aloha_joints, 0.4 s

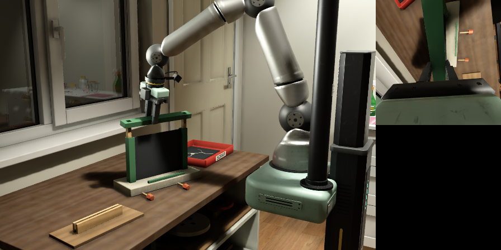R joints -10 15 12 108 -15 49 140, 510 145 244, 20 -7 -98, -92 32 -21, 33. Torso joints 482. Camera -326 1251 515, 52 -83 -21, -85 -53 0
[-0.180, 0.266, 0.212, 1.893, -0.261, 0.847, 2.442, 0.30, 0.482]

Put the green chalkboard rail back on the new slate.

[-0.079, 0.352, 0.279, 1.787, -0.141, 0.991, 2.322, 0.21, 0.482]
